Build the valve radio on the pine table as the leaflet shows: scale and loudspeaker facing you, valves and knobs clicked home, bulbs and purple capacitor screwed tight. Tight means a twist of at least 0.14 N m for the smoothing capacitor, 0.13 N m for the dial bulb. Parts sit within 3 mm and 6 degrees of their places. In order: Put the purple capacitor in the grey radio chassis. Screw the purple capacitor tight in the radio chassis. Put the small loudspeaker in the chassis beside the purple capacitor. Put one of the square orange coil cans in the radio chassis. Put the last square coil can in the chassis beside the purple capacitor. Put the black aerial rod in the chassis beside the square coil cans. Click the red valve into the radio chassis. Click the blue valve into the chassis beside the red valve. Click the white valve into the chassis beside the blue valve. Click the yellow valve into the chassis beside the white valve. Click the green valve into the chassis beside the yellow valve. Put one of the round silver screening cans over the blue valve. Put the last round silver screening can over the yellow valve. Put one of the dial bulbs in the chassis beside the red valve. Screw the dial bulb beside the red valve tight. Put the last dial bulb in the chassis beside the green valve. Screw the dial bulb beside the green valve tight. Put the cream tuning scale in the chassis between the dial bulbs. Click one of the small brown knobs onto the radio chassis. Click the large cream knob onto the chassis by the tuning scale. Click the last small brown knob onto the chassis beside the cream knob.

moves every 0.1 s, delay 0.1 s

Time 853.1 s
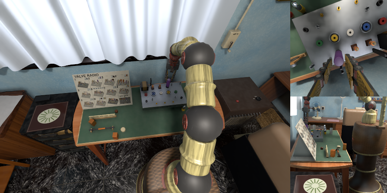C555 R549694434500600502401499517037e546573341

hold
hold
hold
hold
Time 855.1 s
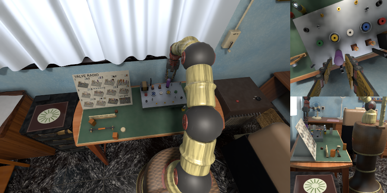C555 R549694434500600502401499517037e546572341

R499504498
R500502499
R500501499
R500499499
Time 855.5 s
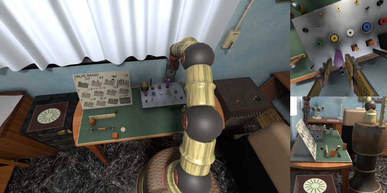C555 R549696433500600502401499517037e546573341

hold
R500497499500500500463
hold
hold
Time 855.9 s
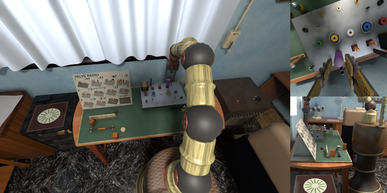C555 R549696433500600502401499517037e546573341

hold
hold
hold
hold
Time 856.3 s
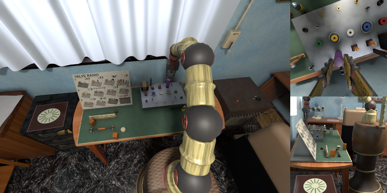C555 R549696434500600501401499517029e546573341

hold
hold
hold
R500498499500522500500
